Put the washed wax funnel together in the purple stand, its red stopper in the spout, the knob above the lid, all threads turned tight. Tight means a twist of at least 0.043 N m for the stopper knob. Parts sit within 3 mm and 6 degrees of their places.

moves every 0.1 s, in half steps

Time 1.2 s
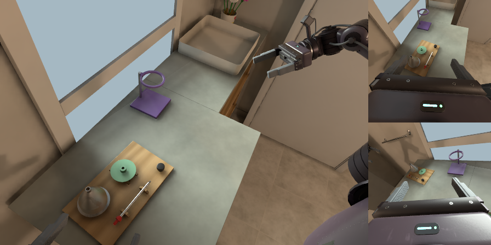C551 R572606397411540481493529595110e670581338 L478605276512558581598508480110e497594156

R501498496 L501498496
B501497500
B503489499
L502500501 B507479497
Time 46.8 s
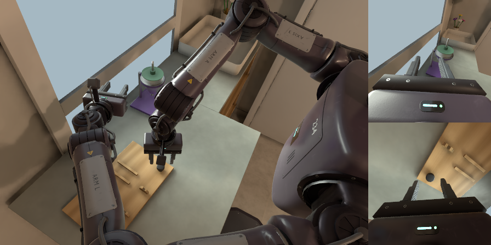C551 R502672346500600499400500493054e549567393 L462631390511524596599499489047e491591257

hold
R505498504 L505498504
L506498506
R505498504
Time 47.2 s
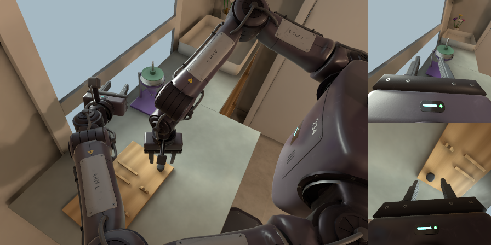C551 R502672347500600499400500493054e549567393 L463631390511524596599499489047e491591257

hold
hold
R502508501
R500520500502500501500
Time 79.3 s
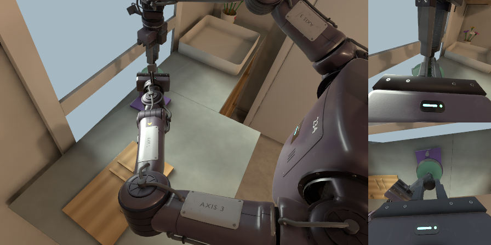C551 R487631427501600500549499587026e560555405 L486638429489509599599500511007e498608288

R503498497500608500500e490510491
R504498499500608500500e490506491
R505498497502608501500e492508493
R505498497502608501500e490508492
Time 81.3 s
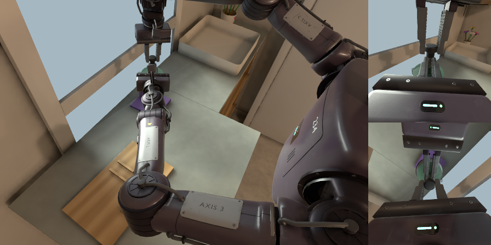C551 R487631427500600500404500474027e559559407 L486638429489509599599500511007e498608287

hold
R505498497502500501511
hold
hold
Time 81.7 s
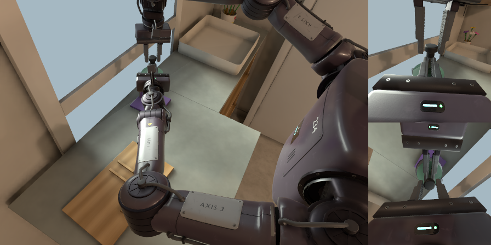C551 R487631427500600501403500474032e559559407 L486638429489509599599500511007e498608288

hold
R504500495500492500500
R504500495500454500500
R506500496500412500500e497488489
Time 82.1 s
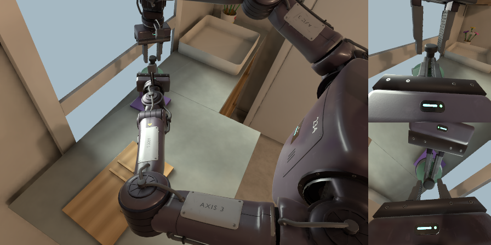C551 R486631427500600501412500452038e559558407 L486638429489509599599500511007e498608287

R508500496500394500500
R508498496500392500500
R505500497500392500500e495482482
R503500497500390500500
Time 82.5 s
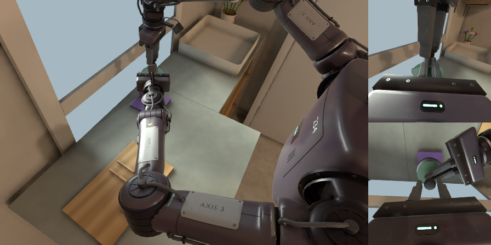C551 R487632427500600500476500403038e561553405 L487638429489509599599500511007e498608287

R504498495500390500500e492498487
R503498497500392500500e489508490
R503500497500392500500e488510492
R505500497500392500500
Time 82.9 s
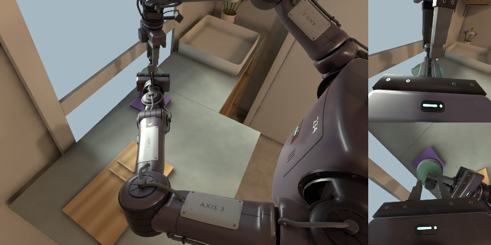C551 R487631427500600500546500411038e561551404 L487638429489509599599500511007e498608287

R505498497500392500500e490506491
R505498497500390500500e490512492
R503500497500390500500e490512492
R503500499500392500500e490508491
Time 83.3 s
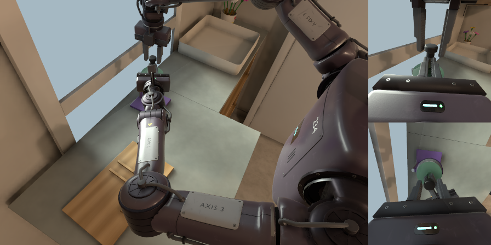C551 R487631427501600500599499484038e561551404 L487638429489509599599500511007e498608287

R503498499500392500500e490508491
R505498497500390500500e491510495
R505498497500390500500e490514497
R503500497500392500500e491512495
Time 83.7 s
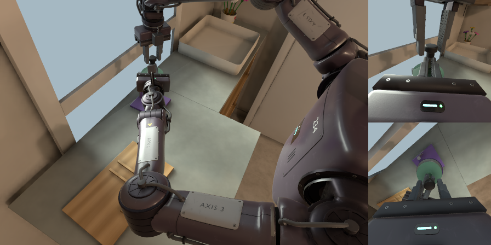C551 R487631427501600501579499562038e561551404 L487638429489509599599500511007e498608287

R503500497500392500500e492508493
R503498497500390500500e492508493
R505498497498390499500e492508493
R505500497498392499500e493508496
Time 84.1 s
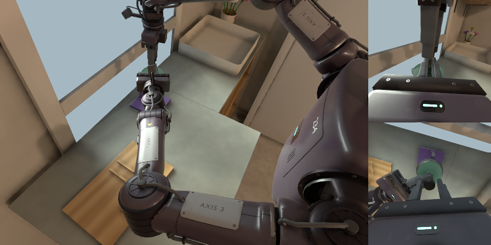C551 R487631427501600500508499600038e561551404 L487638429489509599599500511007e498608287

R503500499500392500500e493508496
R503500499500392500500e493510496
R503498497500390500500e493510496
R503498497500398500500e492508493
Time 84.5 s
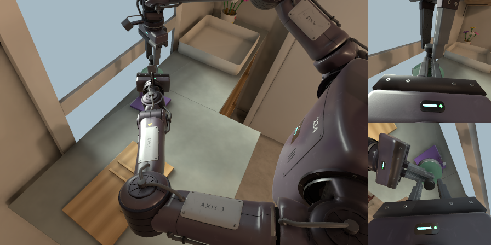C551 R487631427500600501432499574038e561551404 L487638429489509599599500511007e498608287

R505498497500436500500
hold
hold
R503500497500500500462
hold
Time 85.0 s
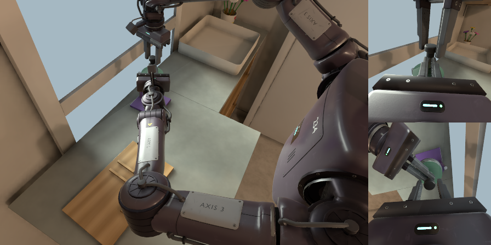C551 R487631427500600501420500560037e561550404 L487638429489509599599500511007e498608287

hold
hold
hold
hold
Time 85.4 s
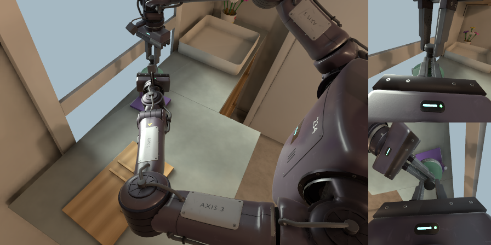C551 R487631427500600501420500560026e561550404 L486638429489509599599500511007e498608287

R503500499500508500500
R503500499500546500500
R503500497500588500500
R503500497500606500500
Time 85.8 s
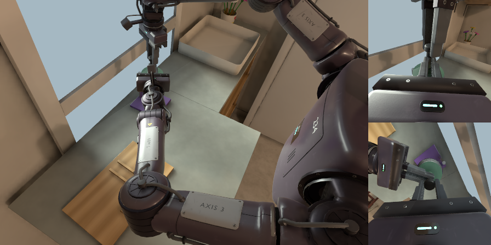C551 R487631427501600501453500588026e560553404 L486638429489509599599500511007e498608287

R505500497500608500500e488522498
R505500497502610501500
R505500497502610501500e492512493
R503500497500610500500e495504490
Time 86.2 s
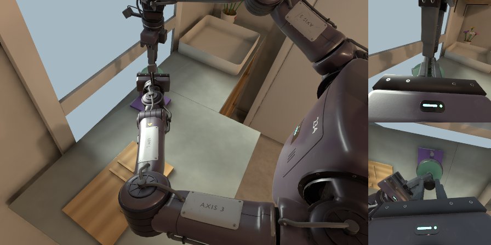C551 R487631427501600500524499597026e560555405 L487638429489509599599500511007e498608288

R503500499502608501500e492506491
R503500499502608501500e490508492
R503500499500608500500e492506491
R504500499500610500500
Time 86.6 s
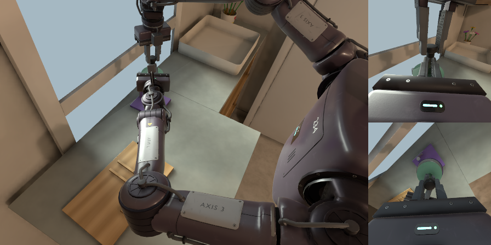C551 R487631427501600500592499540026e559555405 L486638429489509599599500511007e498608288

R505500497502610501500e491510495
R503500497502610501500e494502494
R503498497500610500500e492506493
R504498499500608500500e490508492
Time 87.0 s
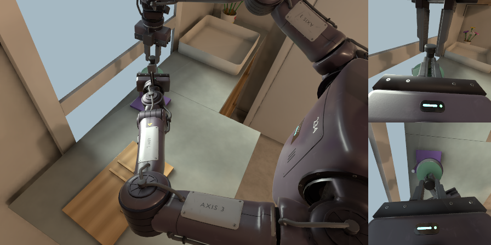C551 R487631427501600499591499459026e560555405 L486638429489509599599500511007e498608288

R505498497502608501500e493506496
R505498497502610501500e493508496
R503498497500610500500e492508493
R503498497500610500500e492506493
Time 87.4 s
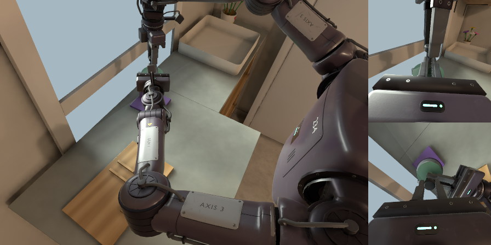C551 R487631427500600499532499405026e560555406 L486638429489509599599500511007e498608288

R503498497502610501500e492506493
R505498497502610501500e492506493
R505498497500610500500e492508493
R503498499500610500500e492512493
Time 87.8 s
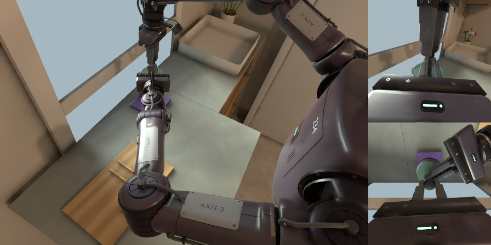C551 R487632427500600500452500412026e560555406 L487638429489509599599500511007e498608287

R503500497500610500500e490512492
R505500497500610500500
R505500497502602501500
R505500497500564500500
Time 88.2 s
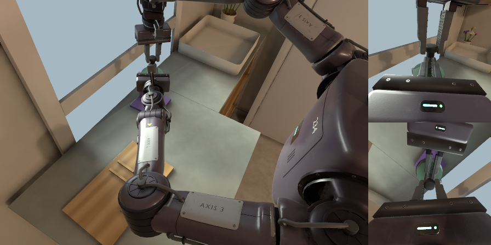C551 R487632427500600500405500470026e560557407 L486638429489509599599500511007e498608287

R505500497500524500500
hold
hold
R506500496500500500512
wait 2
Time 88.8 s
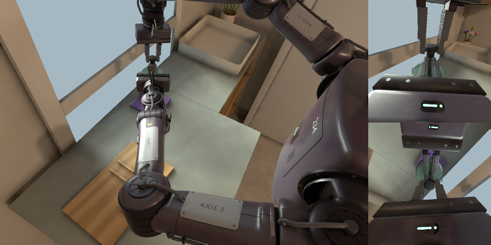C551 R487632427500600500403500474026e560558407 L486638429489509599599500511007e498608287

hold
hold
hold
R505498497500492500500
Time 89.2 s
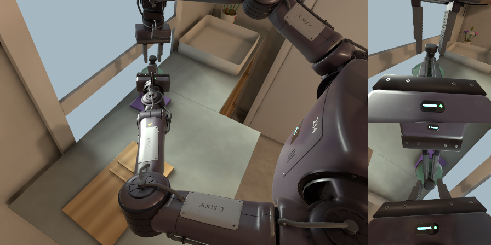C551 R487632427500600500403500474038e560558407 L487638429489509599599500511007e498608287

R505498497500456500500e494494487
R503500497502420501500
R506498496502402501500
R506498496500398500500
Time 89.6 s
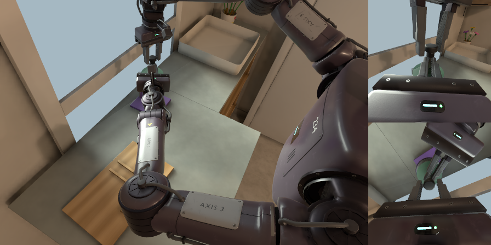C551 R487632427500600501428500430038e561555406 L487638429489509599599500511007e498608287

R505498497498398499500
R503500497500400500500
R503500497500400500500
R505500497500398500500e493502489
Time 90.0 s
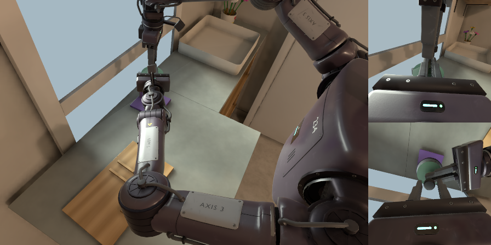C551 R487632427500600500497500400038e561551404 L487638429489509599599500511007e498608287

R503498497500398500500e492510493
R503498497500400500500e490510492
R503500497500398500500e490510492
R505500497500398500500e492508493
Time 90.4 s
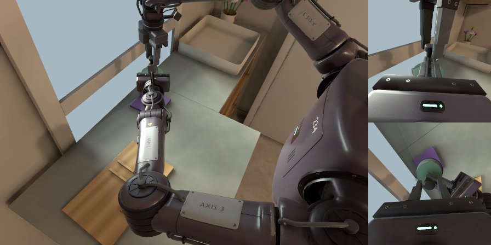C551 R487632427501600500568500426038e561551404 L487638429489509599599500511007e498608287

R505498497500400500500e490510492
R503498497500398500500e490510492
R503500497500398500500e489508490
R503498497500406500500e492508493
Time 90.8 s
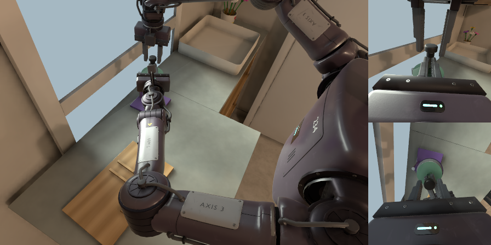C551 R487632427501600500600499494038e561551404 L487638429489509599599500511007e498608287

R505498497500442500500
R504498499500480500500
hold
R503500497500500500486
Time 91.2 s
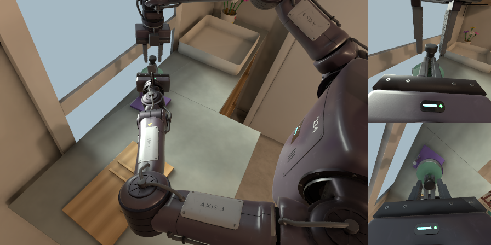C551 R487631427501600500598499520038e561551404 L487638429489509599599500511007e498608287

hold
hold
hold
hold
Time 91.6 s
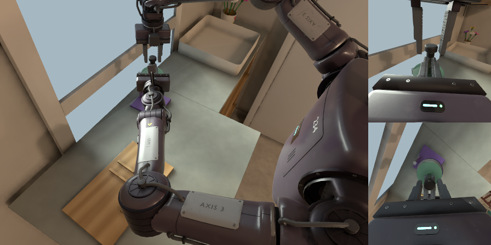C551 R487632427501600500598499520031e561551404 L487638429489509599599500511007e498608287

hold
R503498497500508500500
R503498497500542500500
R503498497502580501496
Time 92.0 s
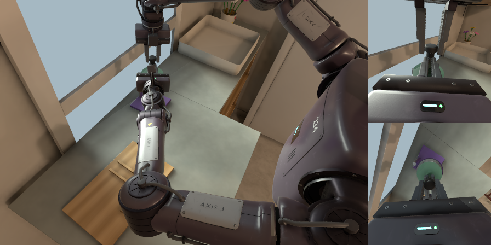C551 R487632427501600500599499514027e560552404 L486638429489509599599500511007e498608287

R505498497500598500500
R505498497499602502500e489522501
R505498497500602500500e495512496
R505498497502602501500e494506494
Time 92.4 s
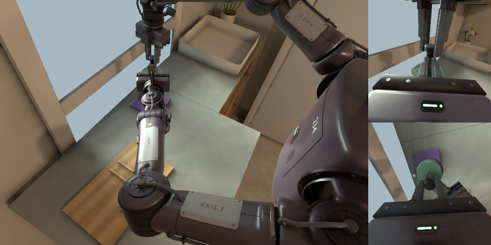C551 R487632427501600499583499444027e560555405 L487638429489509599599500511007e498608287

R503498497502600501500e492508493
R503498497500600500500e492510493
R503498497500602500500e492508493
R504498495502602501500e493508496
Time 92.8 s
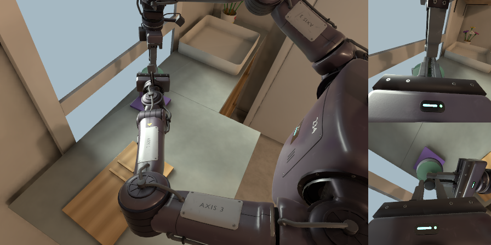C551 R487632427500600499512499401027e560555405 L486638429489509599599500511007e498608287

R506498496502602501500e493506496
R505500497500602500500e492508493
R505498497500602500500e490510492
R505500497500600500500
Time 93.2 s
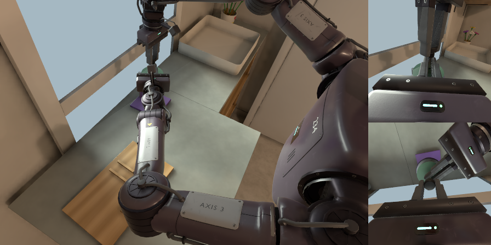C551 R487632427500600500448500415027e560555406 L487638429489509599599500511007e498608287

R505500497500602500500
R505500497500594500500
R506498496500560500500
hold
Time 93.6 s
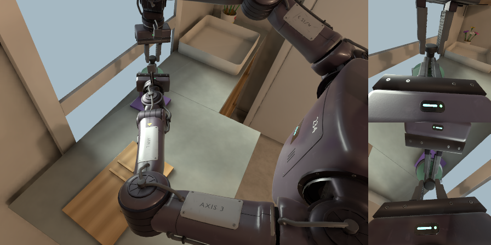C551 R487632427500600500404500471027e559559407 L486638429489509599599500511007e498608287

hold
hold
hold
R503500497
R504500495
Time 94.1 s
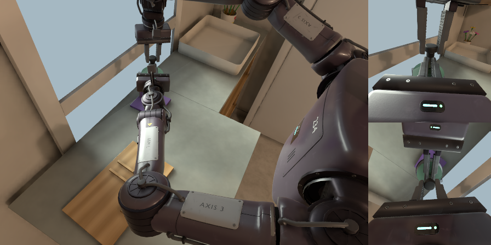C551 R487632427500600500404500472027e559559407 L486638429489509599599500511007e498608287

hold
hold
hold
R504500495500500500511
hold
